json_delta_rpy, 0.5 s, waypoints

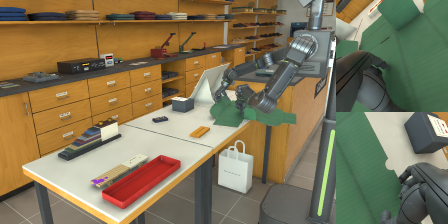R 577 -48 849, -19 -14 -97, 79 56 -23, 29, tips 13 11 91, 13 68 92, 5 37 62, -8 34 56, -18 33 50. L 413 -2 809, 0 1 -100, -41 91 0, 64, tips 13 13 102, 13 -92 103, 5 -37 62, -8 -34 56, -18 -33 50. Base. Camera -145 1663 1372, 54 -78 -31, -83 -56 -3

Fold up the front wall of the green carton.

{"right": {"position": {"x": -27.1, "y": -5.3, "z": 14.2}, "rotation": {"roll": 0.5, "pitch": -1.3, "yaw": 0.6}, "grip": 0.32, "thumb": {"thumb_x": 0.0, "thumb_y": 0.1, "thumb_z": 0.0}, "index": {"index_x": 1.0, "index_y": -6.2, "index_z": -3.1}, "middle": {"middle_x": 0.0, "middle_y": 0.0, "middle_z": 0.9}, "ring": {"ring_x": 0.0, "ring_y": 0.1, "ring_z": 0.7}, "little": {"little_x": 0.1, "little_y": 0.0, "little_z": 0.7}}, "left": {"position": {"x": -0.6, "y": 1.5, "z": -12.8}, "rotation": {"roll": 1.3, "pitch": 0.8, "yaw": 0.1}, "grip": 0.61, "thumb": {"thumb_x": 1.0, "thumb_y": -8.1, "thumb_z": 2.0}, "index": {"index_x": 0.0, "index_y": 12.9, "index_z": 3.9}, "middle": {"middle_x": 0.0, "middle_y": 0.8, "middle_z": 0.1}, "ring": {"ring_x": 0.0, "ring_y": 0.0, "ring_z": -0.1}, "little": {"little_x": 0.2, "little_y": -0.1, "little_z": 0.0}}}
